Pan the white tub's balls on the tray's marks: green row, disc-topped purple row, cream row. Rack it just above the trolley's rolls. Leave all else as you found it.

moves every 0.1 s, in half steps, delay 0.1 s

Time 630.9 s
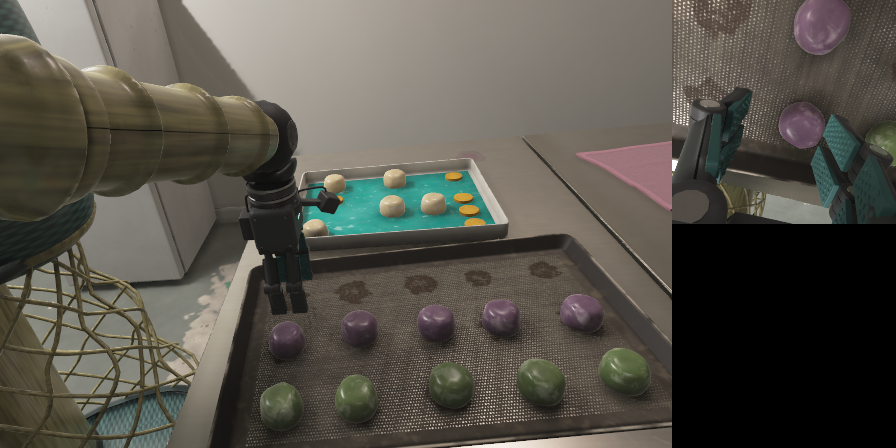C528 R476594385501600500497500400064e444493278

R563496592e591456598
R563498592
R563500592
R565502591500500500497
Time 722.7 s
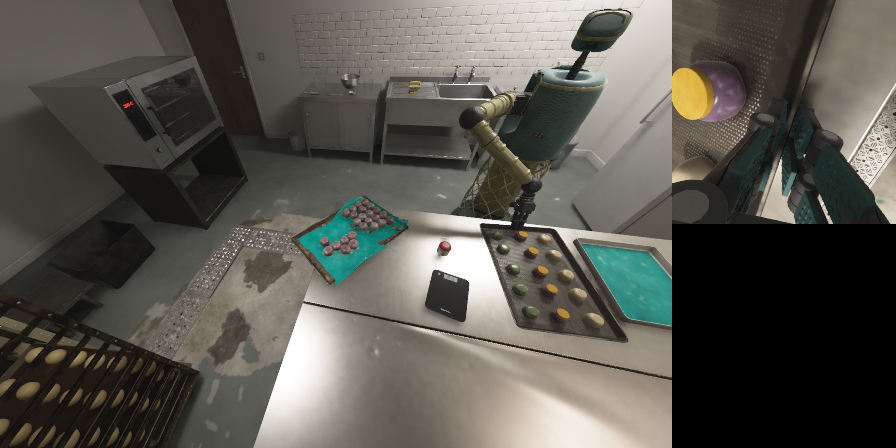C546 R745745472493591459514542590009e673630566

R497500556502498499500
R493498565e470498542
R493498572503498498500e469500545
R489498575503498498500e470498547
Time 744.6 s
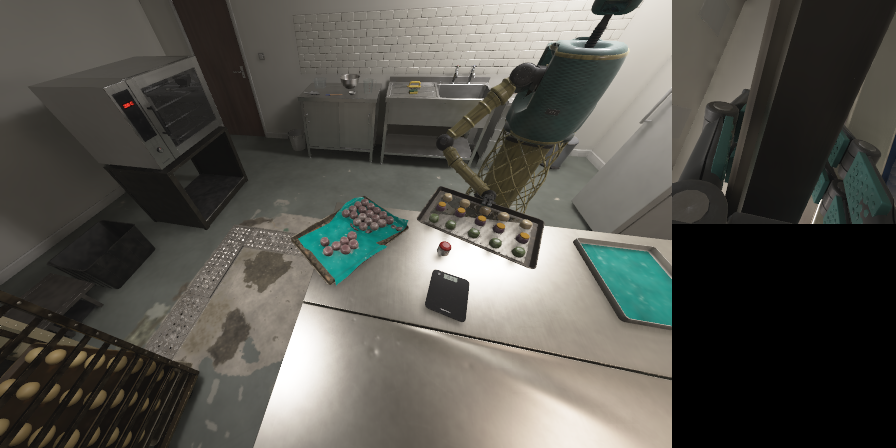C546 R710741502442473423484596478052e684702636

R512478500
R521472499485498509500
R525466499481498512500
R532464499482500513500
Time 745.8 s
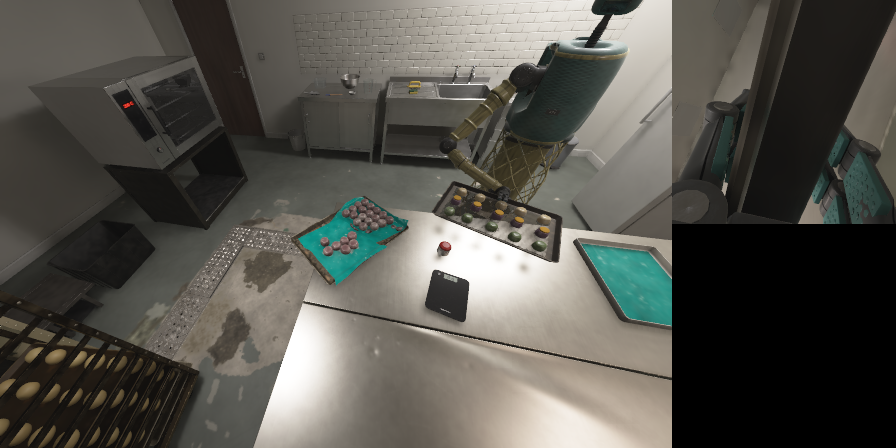C546 R732731502443471423483596477052e690707631

R549488500
R551488499486498508500
R551486499
R551484499485496509500
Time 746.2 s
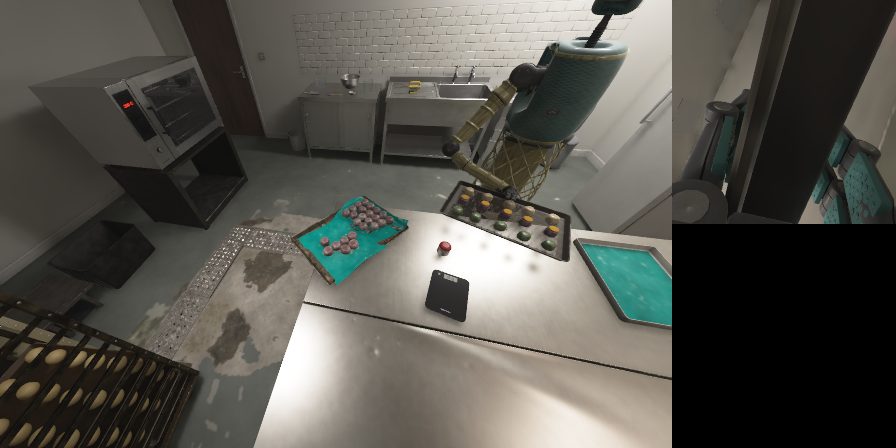C546 R743730502443471423483596477052e696711628

R545486501
R539488499
R529488498486498508500
R518488498
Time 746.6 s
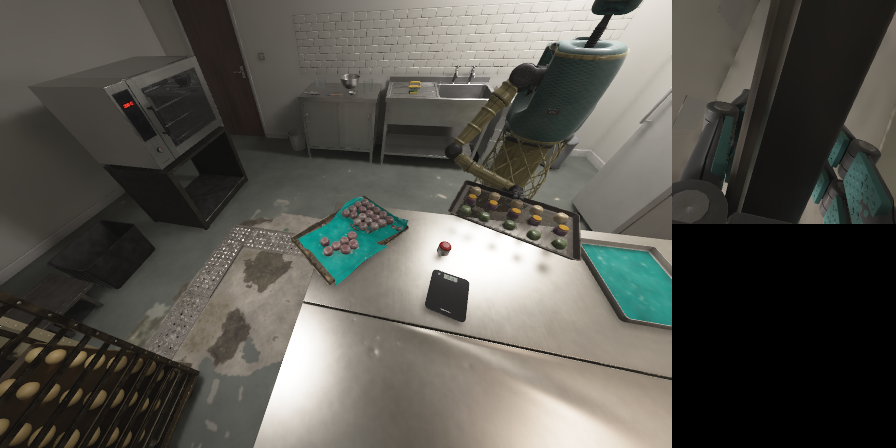C546 R752730502444470423483596476052e700714625

R509488499
hold
hold
R500490500485500509500
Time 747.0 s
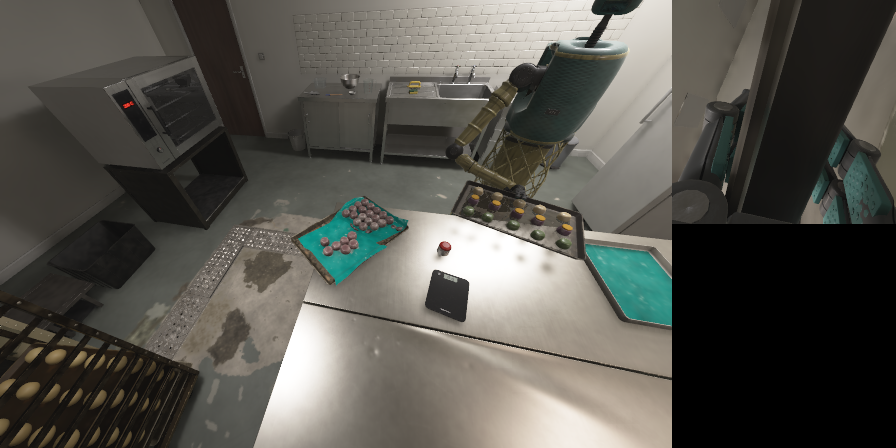C546 R754729502444470422483595476052e700714625

hold
B500500499
R499488498 B500500495
B500500489
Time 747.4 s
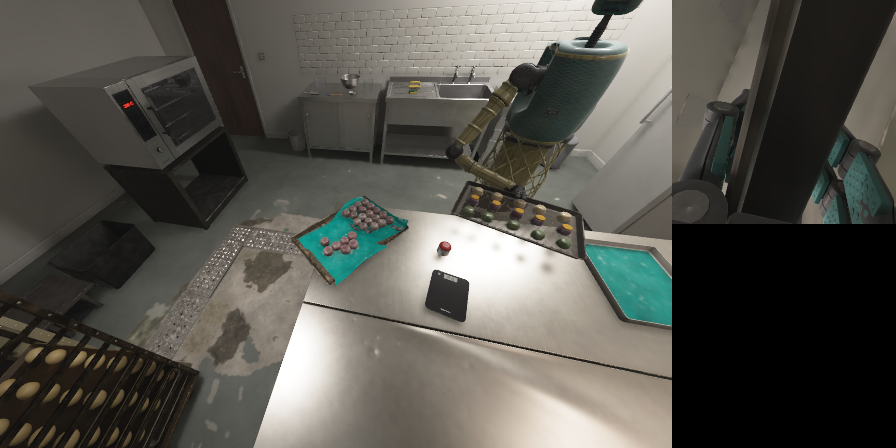C546 R754730502445470422483595475052e700714626

B500500483
R498490501486502511500 B500500477
R497490502 B500500471
B500500466
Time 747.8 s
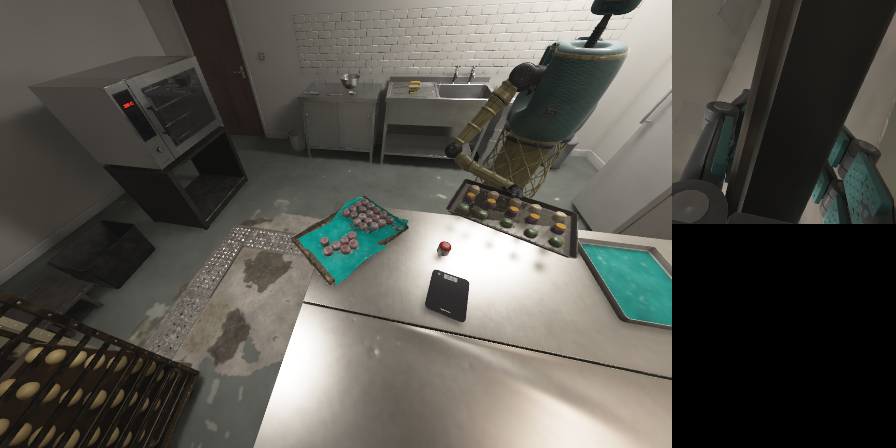C546 R747729507440469426481595476052e701714634

B500500461
B500500456
B500500450
R498488501486502511500 B500500445
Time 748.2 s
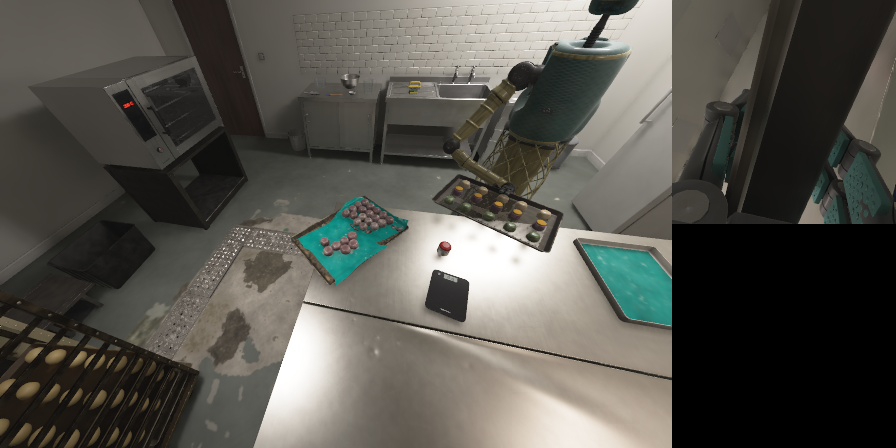C546 R732730518432470434478595479052e702714651

R498488501 B500500441
B500500438
R500490500491500512500 B500500434
R498490501 B500500430
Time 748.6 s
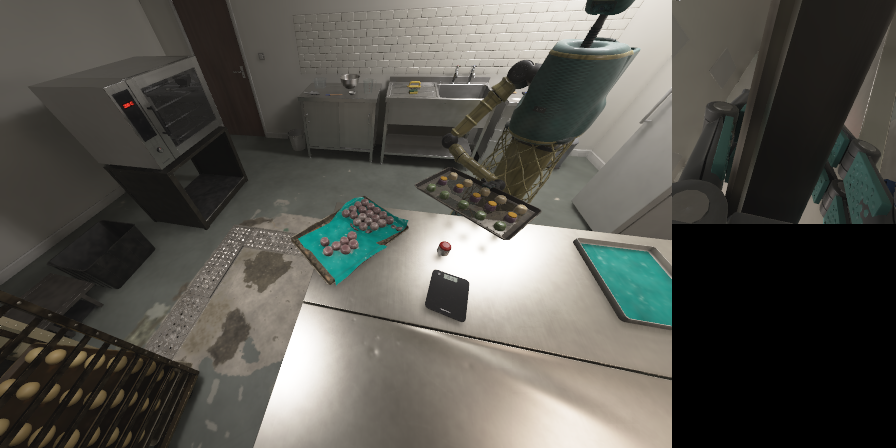C546 R714729537420469448475595482052e709714674

R498490501489502513500 B500500426
B500500424
R500490500489500513500 B500500421
B500500419
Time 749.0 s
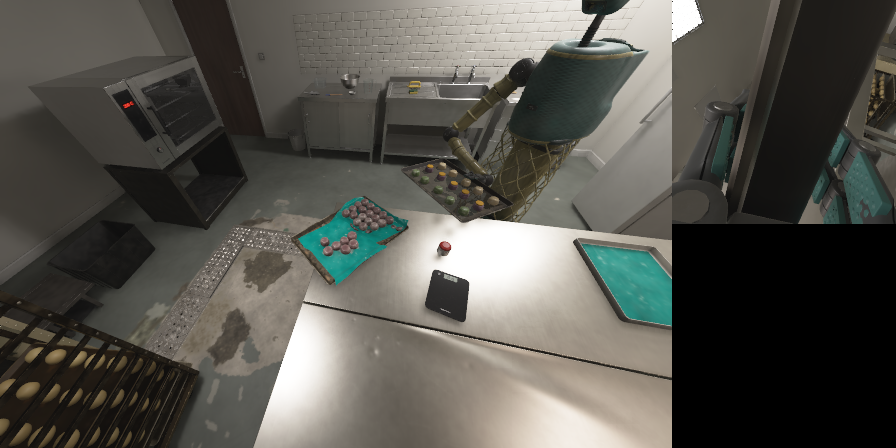C546 R698729562411470465472595487052e718714694

B500500417
R501488502495502515500 B500500416
B500500415
R502488499493500516500 B500500414
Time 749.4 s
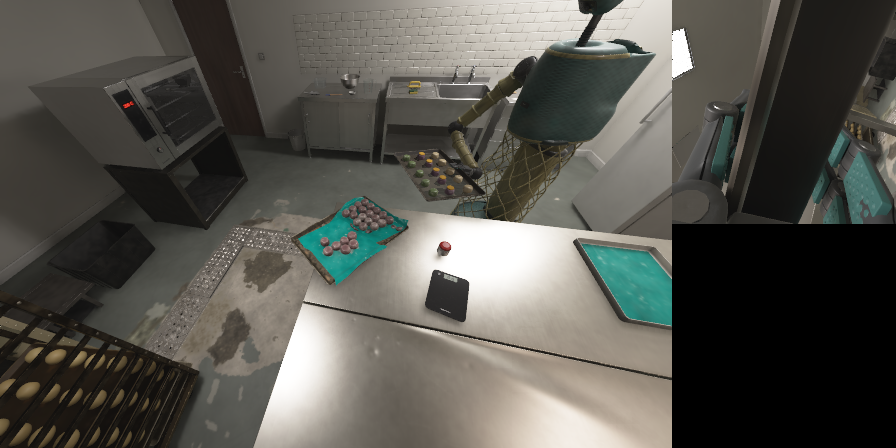C546 R684729601405471491471596495052e744714725

R500490500496500517500 B500500414
R498490501498500515500 B500500414
B500500415
R502488499499500517500 B500500415
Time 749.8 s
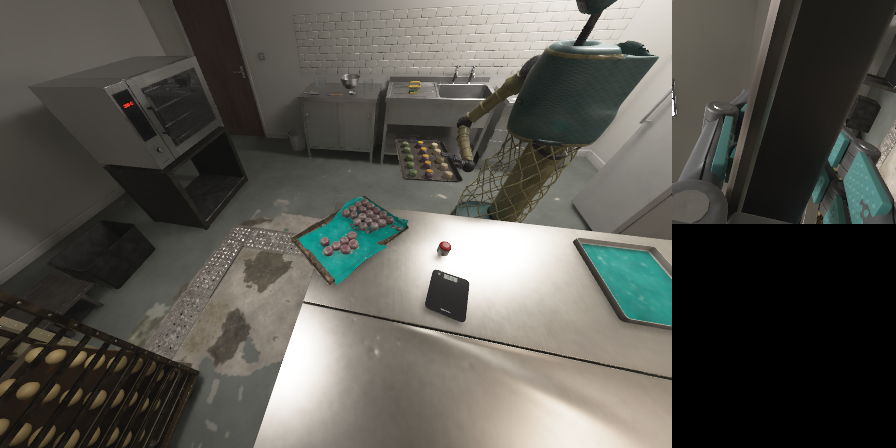C546 R682730640405472517472596500052e772714744

R502488499500500516500 B500500417
B500500419
R499490498504500514500 B500500421
B500500423
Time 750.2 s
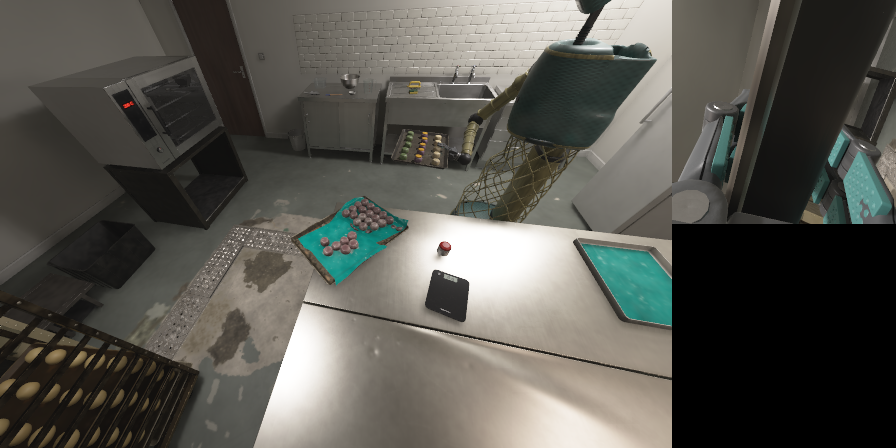C546 R689729676412473540473596506052e802714755

R500488500504500514500 B500500426
B500500430
R500490500 B500500434
R500490500508500514500 B500500437
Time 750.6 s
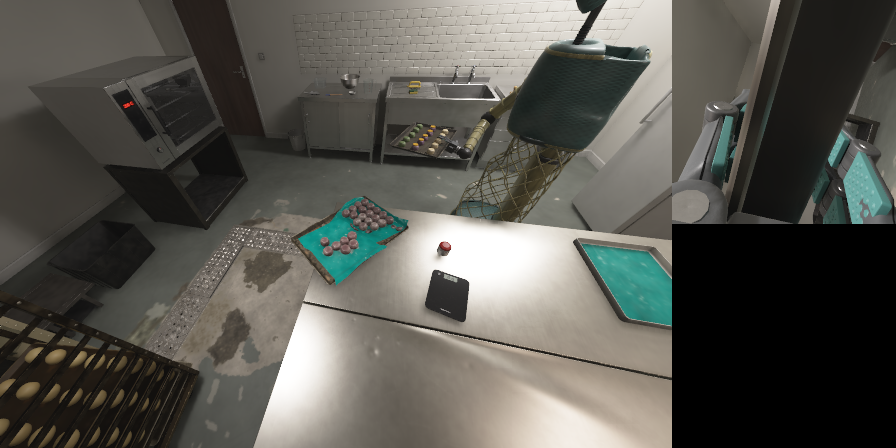C546 R701729702422475557475597509052e823715757

R497490499 B500500441
R499490498515500512500 B500500446
B500500451
B500500456
